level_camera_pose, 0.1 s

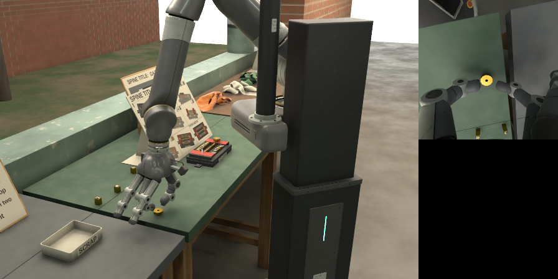R -152 633 1134, -5 100 -6, -61 -8 -79, 29, tips 0 -27 158, 30 124 157, 0 25 160, -30 124 157. Base. Camera 1462, 0 35 94, 100 0 0
R462658533495600494439492421029t500500500i500500500m500500500r500500500 B500500500

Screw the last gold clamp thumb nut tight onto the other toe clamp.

R462662533495600494439492421027t500501500m500499500
